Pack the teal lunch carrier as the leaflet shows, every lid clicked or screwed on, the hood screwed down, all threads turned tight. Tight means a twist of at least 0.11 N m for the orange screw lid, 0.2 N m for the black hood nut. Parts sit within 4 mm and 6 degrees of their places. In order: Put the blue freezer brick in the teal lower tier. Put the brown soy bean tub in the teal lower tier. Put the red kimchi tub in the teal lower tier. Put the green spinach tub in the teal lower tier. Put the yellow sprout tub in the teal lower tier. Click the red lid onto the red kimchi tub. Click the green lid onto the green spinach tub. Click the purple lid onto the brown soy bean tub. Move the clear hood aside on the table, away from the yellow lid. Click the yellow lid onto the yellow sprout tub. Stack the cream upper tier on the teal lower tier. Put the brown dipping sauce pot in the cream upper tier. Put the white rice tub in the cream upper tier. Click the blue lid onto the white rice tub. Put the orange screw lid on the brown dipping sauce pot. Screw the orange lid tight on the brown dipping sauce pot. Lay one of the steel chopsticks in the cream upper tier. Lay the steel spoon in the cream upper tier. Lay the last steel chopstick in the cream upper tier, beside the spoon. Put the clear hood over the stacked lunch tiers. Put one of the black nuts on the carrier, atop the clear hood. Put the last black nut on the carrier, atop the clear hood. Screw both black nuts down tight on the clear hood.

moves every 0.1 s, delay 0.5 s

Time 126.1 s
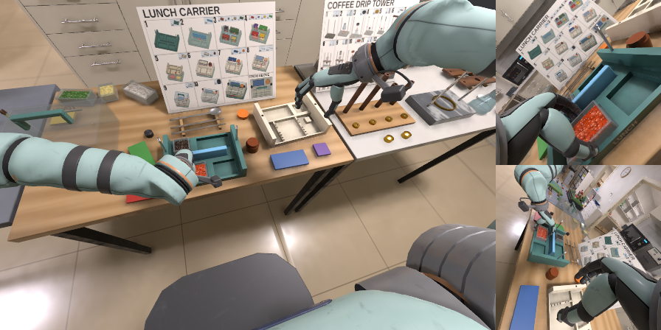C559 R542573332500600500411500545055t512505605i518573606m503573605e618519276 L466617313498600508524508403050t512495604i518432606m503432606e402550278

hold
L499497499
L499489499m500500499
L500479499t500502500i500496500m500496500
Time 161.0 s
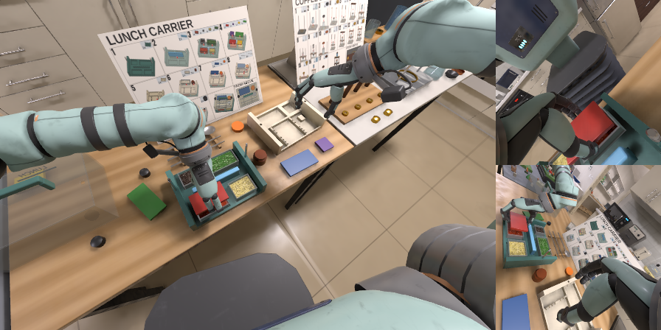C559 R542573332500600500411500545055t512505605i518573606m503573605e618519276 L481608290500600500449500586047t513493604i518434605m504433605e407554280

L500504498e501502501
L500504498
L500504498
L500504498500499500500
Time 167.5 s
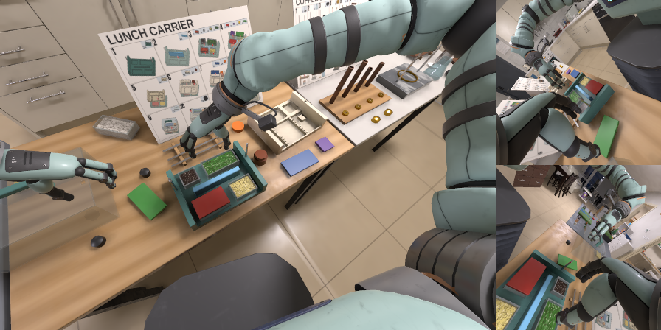C559 R480586309501600500405501468062t512502605i518577606m503577605e573519314 L429582285500600499411500455057t513496605i518426605m504426605e368527218

R454512481501483501500e445526488 L478489510501484500500
R464521486500487501500e455528487 L483490508501487501500
R476530490500492501500e469529488 L489492505500491501500
R489529495501496502500 L495495502500495500500
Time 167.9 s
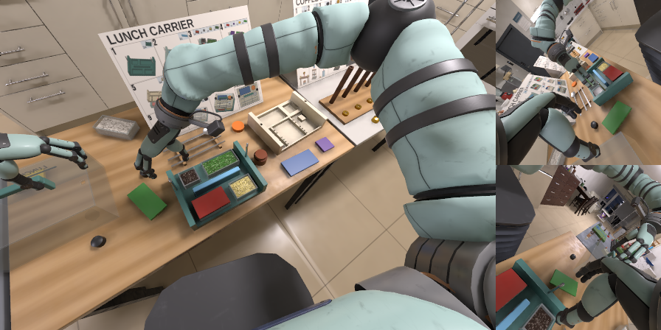C559 R458591301501600499418501442062t512502605i518577606m503577605e549528318 L417578290500600500427500432057t513496605i518426605m504426605e369524211

R497521499 L500497500
R501511500
hold
R501499500
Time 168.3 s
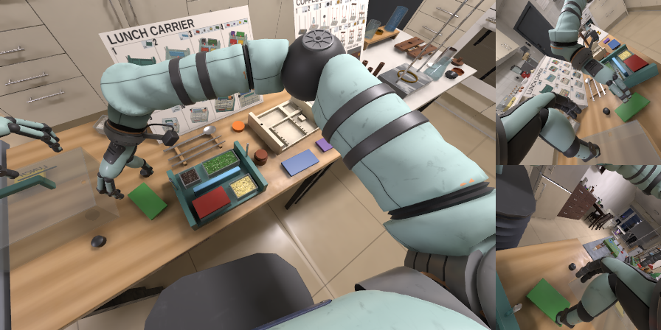C559 R440599294501600499434500425062t512502605i518577606m503577605e526538315 L409574295500600500444500417057t513496605i518426605m504426605e370522208

R501499499500500500500
hold
hold
hold
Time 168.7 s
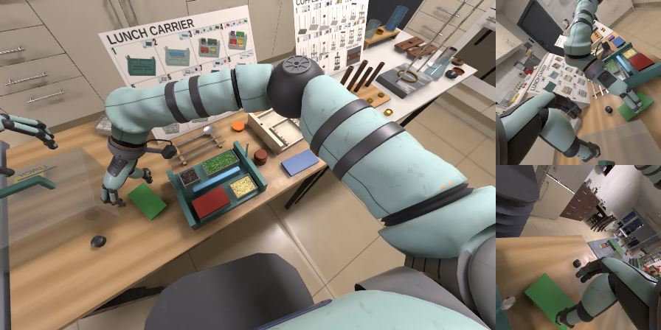C559 R437607293500600500435500424062t512502605i518577606m503577605e521546312 L407573295500600500446500416057t513496605i518426605m504426605e369522208

hold
R502498500 L502498500
L503498500
R502498500
L502499499
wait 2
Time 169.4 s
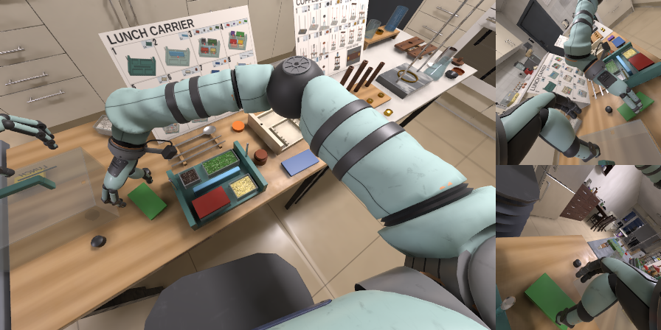C559 R437608293500600500435500424062t512502605i518577606m503577605e521546313 L407573295500600500446500416057t513496605i518426605m504426605e369522208

R502508498
R503518497
R503522498
R503523499t500501500i500498500m500497500
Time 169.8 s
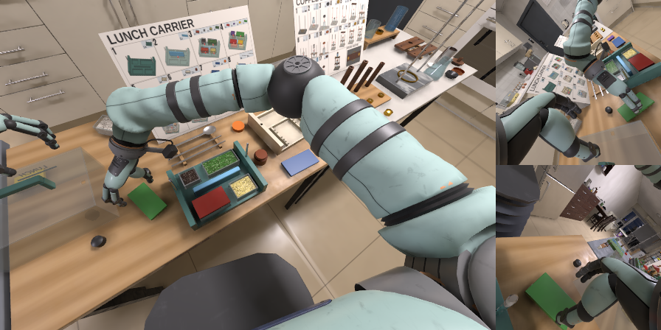C559 R438607294500600500435500424062t512502605i518577606m503577605e522546313 L408573295500600500446500416057t513496605i518426605m504426605e369522208

R502522498t500503500i500496500m500495500e496513496
R501518499e495510496
R501509499t500503500i500496500m500495500e497508497
R501502499t500503500i500496500m500495500e499505499
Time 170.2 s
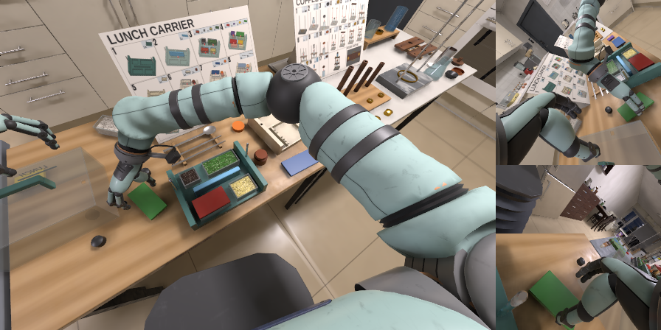C559 R438613293500600500435500424062t512502605i518577606m503577605e522549313 L408573295500600500446500416057t513496605i518426605m504426605e369522208

Rt500503500i500496500m500495500
Rt500503500i500496500m500495500
Rt500499500i500495500m501500500
Ri500495500
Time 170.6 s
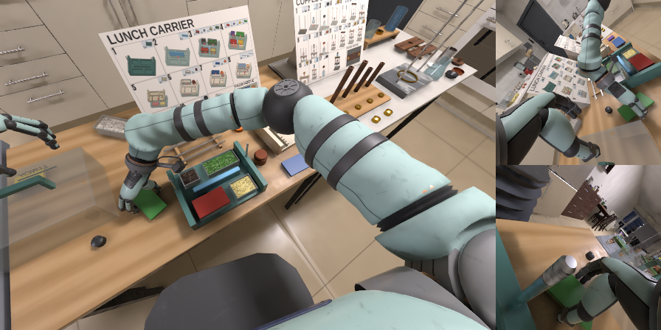C559 R438622293500600500435500424056t512504605i518573606m503572605e521555311 L408573295500600500446500416057t513496605i518426605m504426605e369522208

Rt500502500i500499500m500498500 L502498499
Rt501512499i500496499m500495499
Rt501520498i500491498m500493498
Rt501520498i500489498m500493498
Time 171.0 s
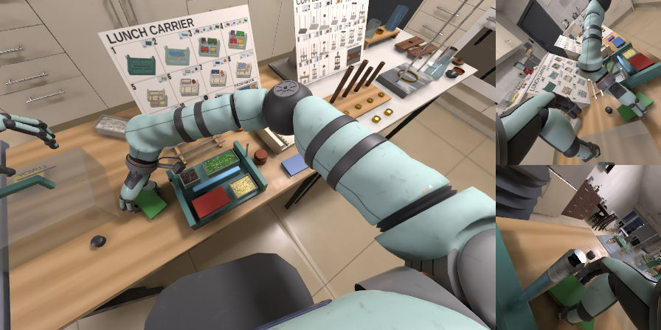C559 R438622293500600500435500424050t513506605i518569606m503568606e521555311 L408573295500600500446500416057t513496605i518426605m504426605e369522208

Rt501520497i499487498m500491498
hold
hold
Re501508498
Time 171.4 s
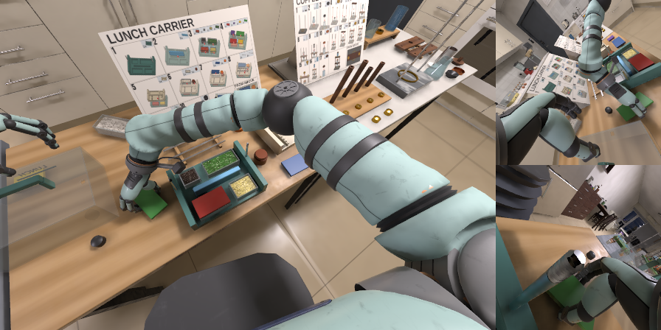C559 R438622293500600500435500424048t513507605i518567605m504567605e521555311 L408573295500600500446500416057t513496605i518426605m504426605e369522208

Re504521497
Re506531495
R502499499e505535492
Re503535489
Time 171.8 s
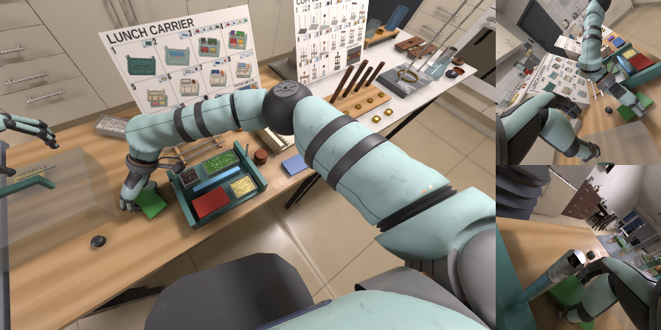C559 R438622293500600500435500424047t513507604i517567605m503567605e521555311 L408573295500600500446500416057t513496605i518426605m504426605e369522208

Re500534486
Re498527487
hold
hold
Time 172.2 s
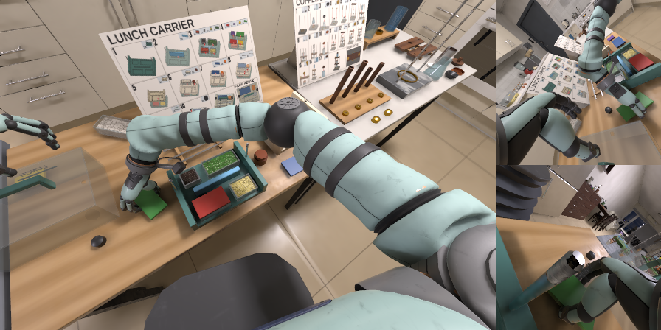C559 R438623293500600500436500424046t513507604i517567605m503567605e522563310 L408573295500600500446500416057t513496605i518426605m504426605e369523208

hold
R501489499t500520498
R501478500
R501466501500501500500
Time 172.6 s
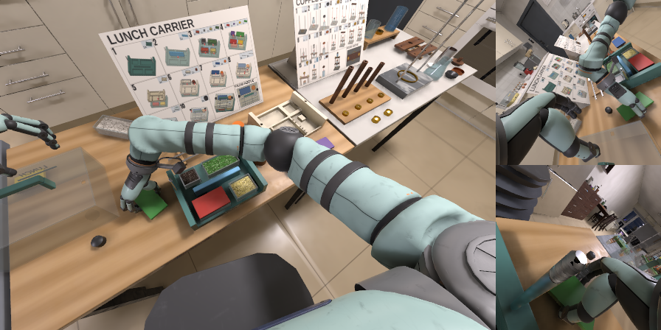C559 R439623293500600500435500424046t513507604i517567605m503567605e524577305 L408573295500600500446500416057t513496605i518426605m504426605e369522208

R501459502500503500500
R502466507500509500500
R504478511500515500500
R505489514500518500500
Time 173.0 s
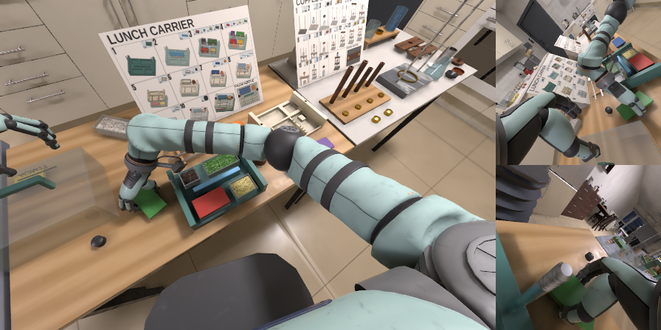C559 R438620293500600500435500424047t513507604i517567605m503567605e524577305 L408573295500600500446500416057t513496605i518426605m504426605e369522208

R505496515500518500500
R504498514500518500500
R504499514500519500500
R505499513500519501500
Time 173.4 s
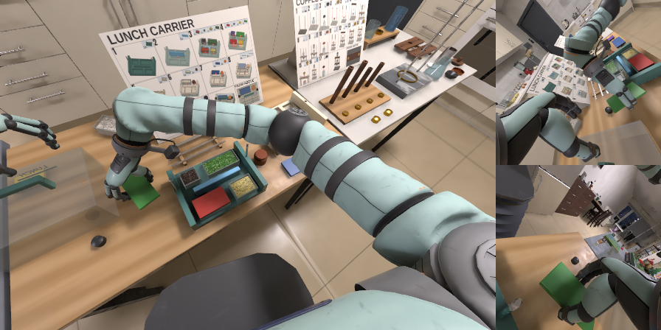C559 R439606296500600500428500431047t512507604i517566605m503566605e525569310 L408573295500600500446500416057t513496605i518426605m504426605e369523208

R506499513500518501500
R507499513500518500500
R509499513500518500500
R511499512500518500500
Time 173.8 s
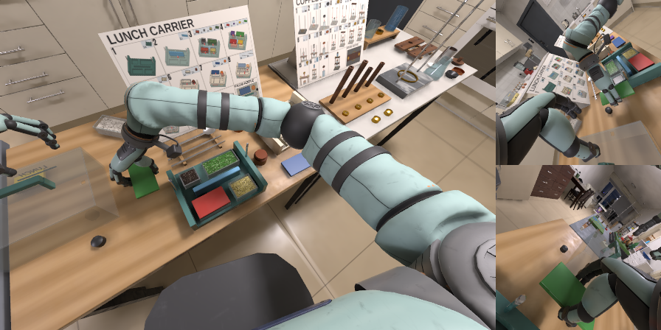C559 R440604302500600500411501454047t512507604i517566605m503566605e531567313 L408573295500600500446500416057t513496605i518426605m504426605e369522208

R512499511500518500500
R514499510501518500500e514502502
R516499509501518500500
R518499508500519500500
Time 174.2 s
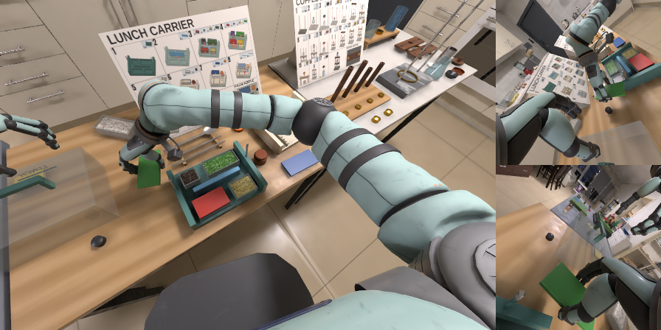C559 R443604308500600500402500481047t512507604i517566605m503566605e537567315 L408573295500600500446500416057t513496605i518426605m504426605e369522208

R520499508500519500500
R522499507500518500500
R524499506500518500500
R526499505500518500500
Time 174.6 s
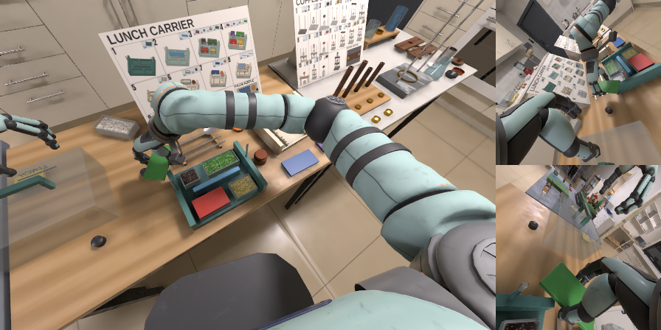C559 R448605314500600501400500509047t512507604i517566605m503566605e544566316 L408573295500600500446500416057t513496605i518426605m504426605e369522208

R528499504500518500500
R529499504500518500500
R528499504500518499500
R529500504500519499500
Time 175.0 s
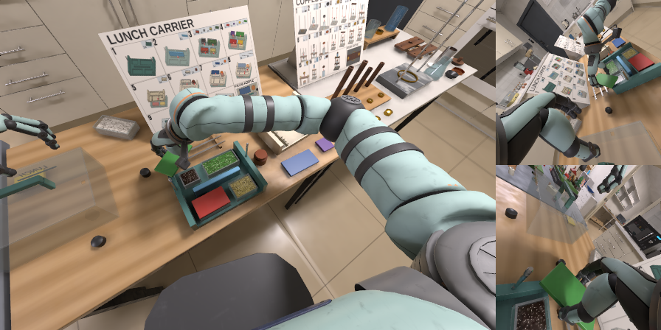C559 R457605317500600500407500537047t512507604i517566605m503566605e552566317 L408573295500600500446500416057t513496605i518426605m504426605e369522208

R529500504500519499500
R528499503500518500500
R526499503500516500500
R520504503500512499500
